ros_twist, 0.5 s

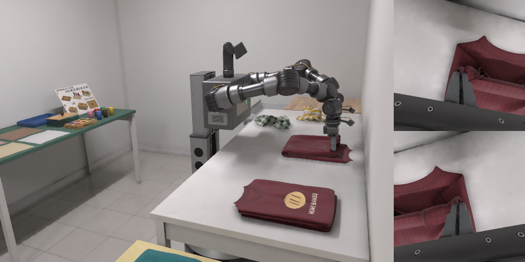R 648 -122 914, 10 0 -99, -1 -100 0, 3. L 649 111 913, 10 0 -99, 0 -100 0, 4. Base. Camera 707 -1820 1495, -42 86 -28, 91 42 -5

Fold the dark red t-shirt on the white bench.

right_twist: {linear: {x: 0.035, y: -0.003, z: -0.072}, angular: {x: 0.01, y: 0.12, z: 0.01}}
right_gripper: {position: 0.003}
left_twist: {linear: {x: 0.037, y: 0.002, z: -0.071}, angular: {x: 0.01, y: 0.11, z: 0.00}}
left_gripper: {position: 0.001}
cmd_vel: {linear: {x: 0.000, y: 0.000}, angular: {z: 0.000}}
